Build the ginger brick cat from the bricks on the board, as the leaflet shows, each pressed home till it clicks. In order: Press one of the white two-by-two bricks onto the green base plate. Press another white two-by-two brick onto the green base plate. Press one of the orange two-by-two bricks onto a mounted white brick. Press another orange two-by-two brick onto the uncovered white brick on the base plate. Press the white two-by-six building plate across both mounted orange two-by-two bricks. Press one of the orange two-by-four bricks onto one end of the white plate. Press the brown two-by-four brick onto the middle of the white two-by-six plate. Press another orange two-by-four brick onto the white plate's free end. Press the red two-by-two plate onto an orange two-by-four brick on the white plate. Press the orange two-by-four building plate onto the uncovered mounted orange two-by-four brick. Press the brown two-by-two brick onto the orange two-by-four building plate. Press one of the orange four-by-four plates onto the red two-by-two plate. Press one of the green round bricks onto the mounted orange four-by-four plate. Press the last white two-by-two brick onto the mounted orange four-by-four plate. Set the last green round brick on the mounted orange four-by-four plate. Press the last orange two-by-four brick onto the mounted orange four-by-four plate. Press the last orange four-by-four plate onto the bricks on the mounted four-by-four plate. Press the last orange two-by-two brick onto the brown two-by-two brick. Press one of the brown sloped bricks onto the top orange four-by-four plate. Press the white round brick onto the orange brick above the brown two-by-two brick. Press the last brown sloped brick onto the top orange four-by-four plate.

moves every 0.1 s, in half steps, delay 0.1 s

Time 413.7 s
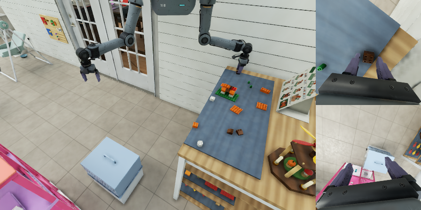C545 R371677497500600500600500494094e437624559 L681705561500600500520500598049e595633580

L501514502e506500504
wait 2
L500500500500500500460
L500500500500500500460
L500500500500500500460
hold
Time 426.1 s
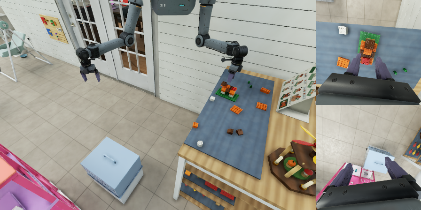C545 R371677498500600500600500494094e437624559 L635672486500600500560500580044e590631562

L583454442500496500500
L585458441500494500500
L587460442500494500500
L587464442500496500500
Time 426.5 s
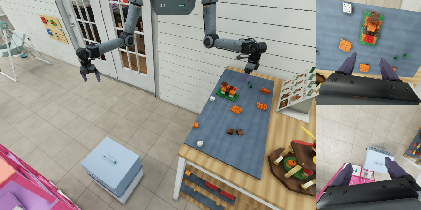C545 R371677497500600500600500494094e437624559 L653662473499600500557500582081e604625546

L589468440499496498500
L588472438499494498500
L586474439499494498500
L580478445499496498500
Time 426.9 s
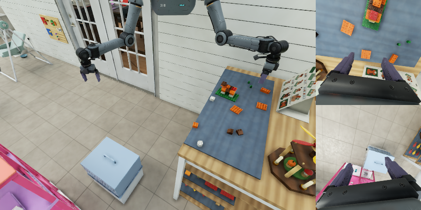C545 R371677498500600500600500494094e437624559 L670657461500600500554500584081e616615535

L568484454500496500500
L550494467500496500500
L532500477
L515504488497498499500
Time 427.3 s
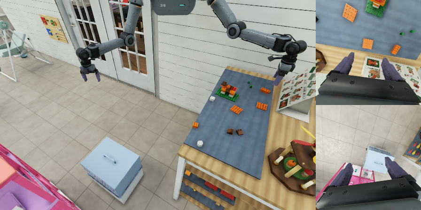C545 R371677497500600500600500494094e437624559 L684654452499600501552499585081e631597524

hold
hold
L498500501
hold
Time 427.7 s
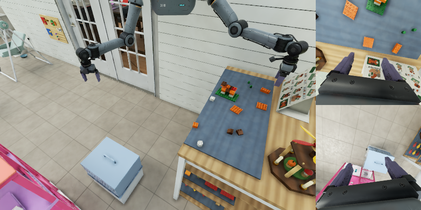C545 R371677497500600500600500494094e437624559 L685654451500600500551500586081e631597524

hold
hold
R500506500e500506500 L500506500e504502499
R500516500e500518500 L500518500e504514499
R500528500e500530500 L500528500e500528500
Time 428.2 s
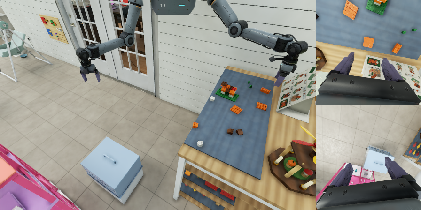C545 R371678497500600500600500494094e437625559 L685655451500600500551500586081e632598524

R500538500e500538500 L500538500e499536498
R500548500e500540500 L500548500e500540500
R500550500e500540500 L500548500e500540500
R500544500e500540500 L500544500e500538500
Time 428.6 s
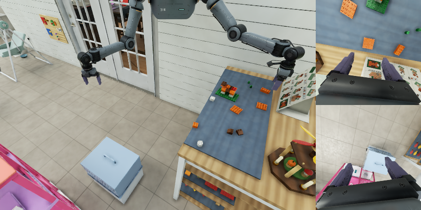C545 R371688497500600500600500494094e437634559 L685664451500600500551500586081e632607524

R500540500e500540500 L500540500e500538500
R500540500e500540500 L500540500e500540500
R501538502e500540500 L500538500e500540500
R500538500e500540500 L500538500e500540500
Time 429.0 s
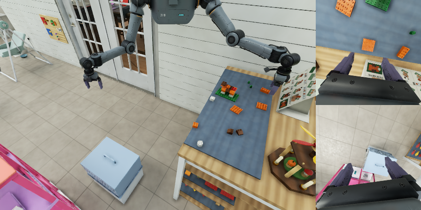C545 R371697497500600500600500494094e437643559 L685674451500600500551500586081e632615524

R500540500e500540500 L500540500e499540498
R500538500e500540500 L500538500e500540500
R500538500e500540500 L500538500e500540500
R500540500e500540500 L500538500e500540500
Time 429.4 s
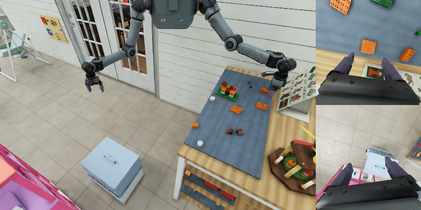C545 R371706498500600500600500494094e437651559 L685682451500600500551500586081e632624524

R500542500e500540500 L500540500e500540500
R500540500e500540500 L500542500e500540500
R500538500e500540500 L500540500e499540498
R500538500e500540500 L500538500e500540500
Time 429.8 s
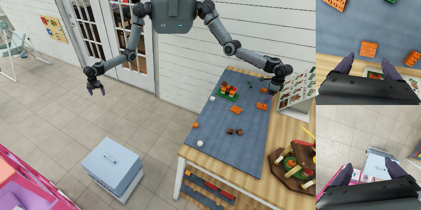C545 R371714498500600500600500494094e437658559 L685690451500600500551500586081e632631524

R500538500e500540500 L500536500e500540500
R500530500e500540500 L500530500e500540500
R500520500e500532500 L500520500e499532498
Le499514498
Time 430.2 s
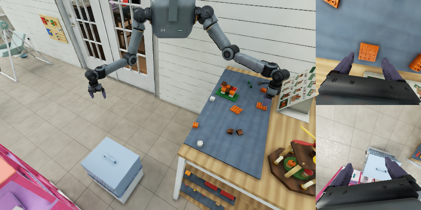C545 R371722498500600500600500494094e437669559 L685698451500600500551500586081e632641524

hold
hold
hold
hold
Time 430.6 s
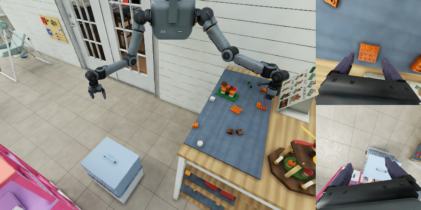C545 R371722498500600500600500494094e437669559 L685699451500600500551500586081e632642524

L498518501502502499500
L498534501
L498540501500502500500
L500536500
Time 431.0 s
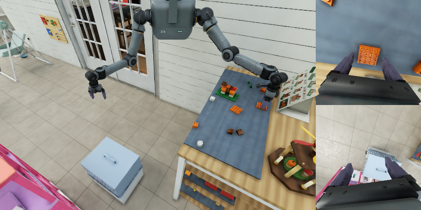C545 R371722497500600500600500494094e437669559 L684705451500600501552500585081e632641524

L500526500
L500514500
L500506500
hold
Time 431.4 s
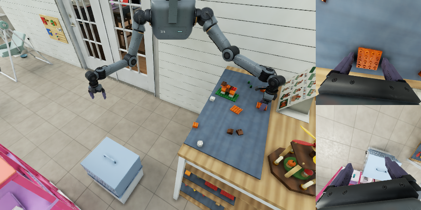C545 R371722497500600500600500494094e437669559 L684708451500600500553500585081e632641524

hold
L500500500500500500460
L500502500500500500460
L500502500500500500460
hold
L500500500500500500460
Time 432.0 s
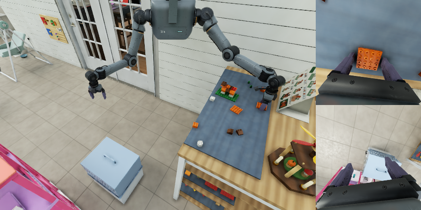C545 R371722498500600500600500494094e437669559 L684709451500600500553500585064e632640524

L500500500500500500460
L500500500500500500490
L500500500500500500490
L500500500500500500490
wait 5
R500496500 L500496500
R500484500e500486500 L500484500e500486500
R500468500e500468500 L500468500e500468500
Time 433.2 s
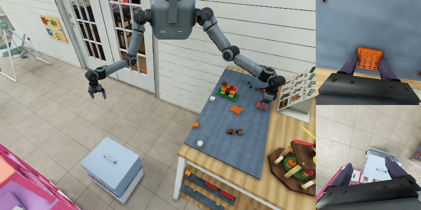C545 R371722498500600500600500494094e437668559 L684708451500600500553500585063e632640524

R499456498e500458500 L500454500e500460500
R502448499e500458500 L500448500e498462501
R501450502e500460500 L500452500e498462501
R500462500e500460500 L500460500e500460500
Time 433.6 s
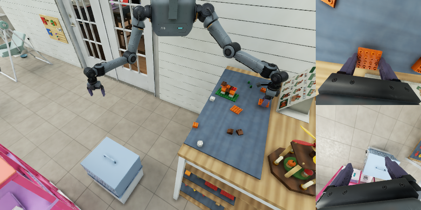C545 R371711497500600500600500494094e437659559 L684697451500600500552500585063e632631524

R500466500e500460500 L500464500e500460500
R500460500e500460500 L500462500e500460500
R500462500e500460500 L500462500e500460500
R500472500e500460500 L500470500e502458499
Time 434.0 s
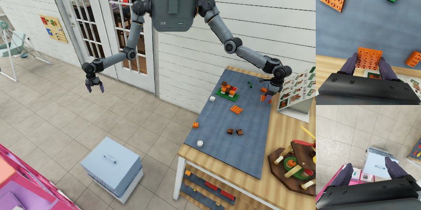C545 R371703498500600500600500494094e437650559 L684689451500600500553500585063e632622524

R500486500e500474500 Le502470499
hold
hold
L500498500
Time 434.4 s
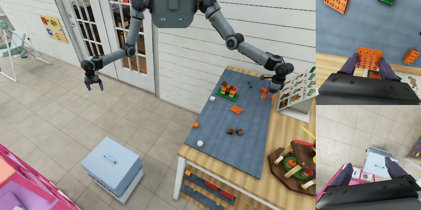C545 R371700498500600500600500494094e437646559 L684686451500600500553500585063e632618524

hold
L498498501
R500500500 L484494508500502500500
L465488521500504500500
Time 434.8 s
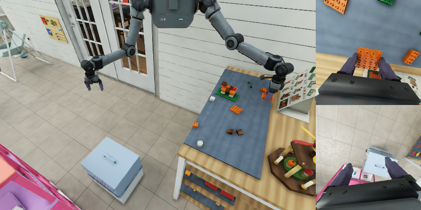C545 R371700497500600500600500494094e437646559 L684686451500600500553500585063e631621525

L439488537500504500500
L421492551500506500500
L409496559501506502500
L406498562501506502500
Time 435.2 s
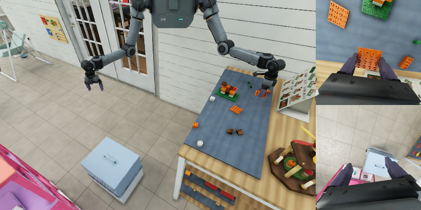C545 R371700497500600500600500494094e437646559 L670683460501600499556500583063e616639536

L406500562503506501500
L408502562503506501500
L414504555501506502500
L425508547501508502500
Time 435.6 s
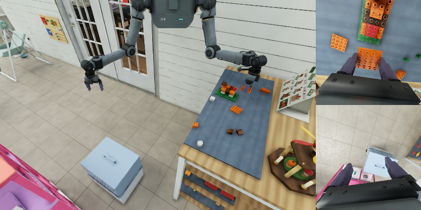C545 R371700497500600500600500494094e437646559 L650683474500600500559500580063e600649548

L444510533
L463508522500504500500
L483504511
hold
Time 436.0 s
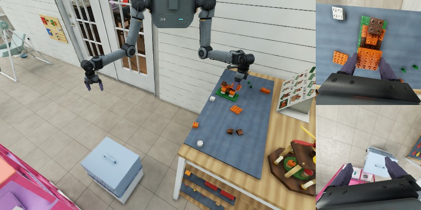C545 R371700497500600500600500494094e437646559 L639685481500600500563500578063e593652555

hold
hold
hold
hold
hold
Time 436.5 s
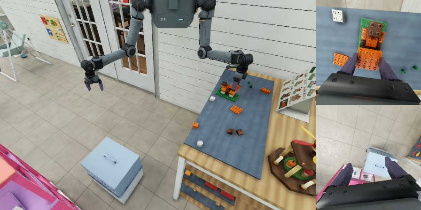C545 R371700497500600500600500494094e437646559 L639685481500600500563500578063e593652555

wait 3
L500510500
L499520503502500499500
L499518503
L500510500
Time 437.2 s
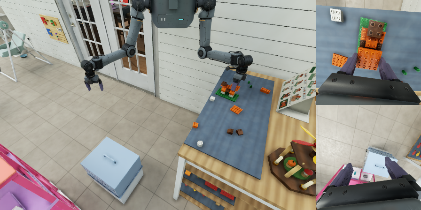C545 R371700498500600500600500494094e437646559 L639688481500600501563499578063e594652556

hold
L501500497
L502500499
L501500502
hold
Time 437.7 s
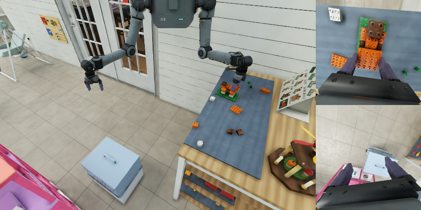C545 R371700497500600500600500494094e437646559 L639688481500600500563500578063e594652556

L497500503
L496500501
L497500497
hold
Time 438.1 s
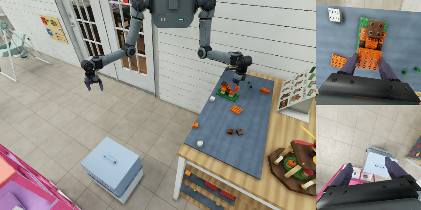C545 R371700497500600500600500494094e437646559 L639688481500600500563499578063e594652556

L500502496
L502502499
hold
L501502502
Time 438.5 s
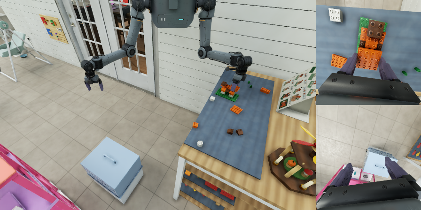C545 R371700497500600500600500494094e437646559 L639689481500600501563500578063e594652556

L501506502
L501508502
L499512503
L499516503
L500516504
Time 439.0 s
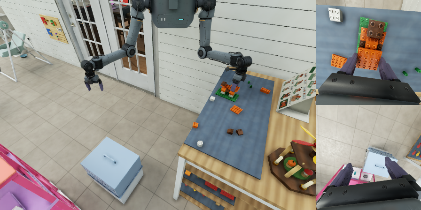C545 R371700497500600500600500494094e437646559 L639689481500600500563500578063e594653556

L500514504
hold
hold
L499506503
L500500500500500500513
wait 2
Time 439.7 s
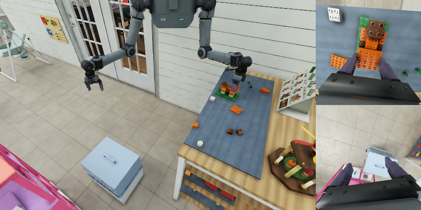C545 R371700497500600500600500494094e437646559 L639690481500600500563500578063e594653556

hold
hold
hold
L500496500
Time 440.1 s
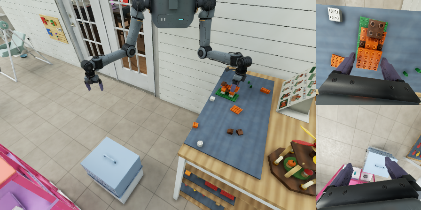C545 R371700497500600500600500494094e437646559 L639690481500600500563500578076e594653556

L500486500
L503474501
L515466512500494500500
L531466525500486500500e499498492
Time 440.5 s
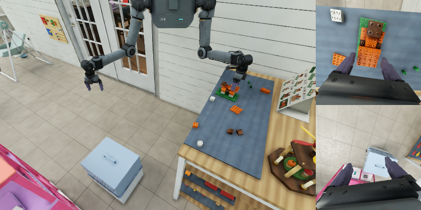C545 R371700497500600500600500494094e437646559 L640684482500600500561500579076e593652555

L554474542500482500500
L569484555500478500460
L576496562502476499460
L577508563502476499460
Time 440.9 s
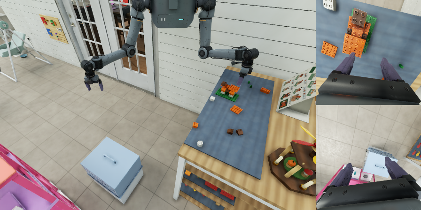C545 R371700498500600500600500494094e437646559 L654681493500600500548500588076e596652556

L577516563500476500500
L576522562500476500466
L573526560500476500500
L573528560499476498500
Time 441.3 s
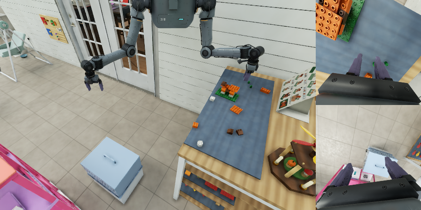C545 R371700497500600500600500494094e437646559 L671685506499600500531500595036e601652559

L573534559501476497500
L568538556502476499500
L558538547500476500500
L545536537499476498500
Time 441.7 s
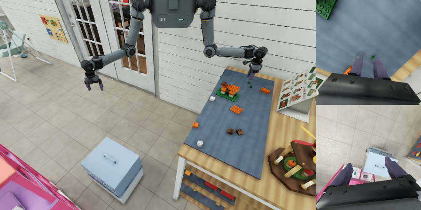C545 R371700497500600500600500494094e437646559 L685693518499600500513500599033e608652563

L528530524499482498500
L515522512500490500500
L506514504500494500500
L503506501
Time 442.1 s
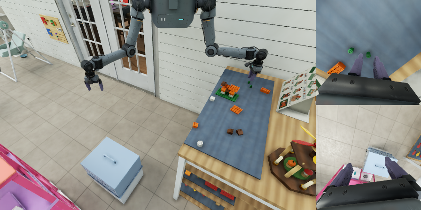C545 R371700497500600500600500494094e437646559 L690698522500600500503500600033e610652564

L500504500
hold
hold
hold
L498510501
